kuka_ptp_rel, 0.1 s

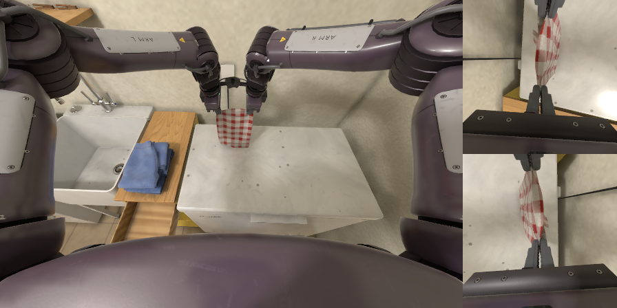R joints 114 13 -123 75 -58 15 66, 638 -75 1106, 28 5 -96, 96 -2 28, 3. L joints 112 13 -122 74 -56 17 63, 641 55 1104, 27 -11 -96, -96 2 -28, 3. Torso joints 843. Base. Head 0 56. Camera 130 0 1542, 55 0 -83, 0 -100 0

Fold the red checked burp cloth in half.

R: PTP_REL {A1 -0.30, A2 0.74, A3 0.08, A4 2.10, A5 0.33, A6 -1.41, A7 1.04}
R: GRIP(4.1)
L: PTP_REL {A1 -0.11, A2 0.90, A3 -0.09, A4 2.60, A5 0.70, A6 -1.94, A7 1.26}
L: GRIP(3.7)
SET_torso({t1 -3.0})
